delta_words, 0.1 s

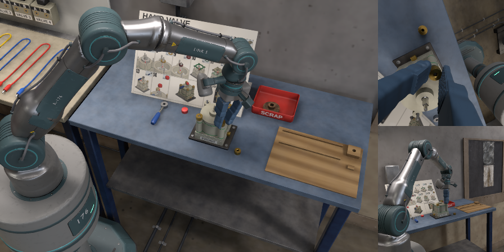R 89 940 857, -19 98 -10, -87 -21 -45, 18. Base. Camera 1055, -1 75 67, 100 1 0

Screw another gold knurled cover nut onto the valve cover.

R down 1 away 5 cw 30 close 18 B500500500
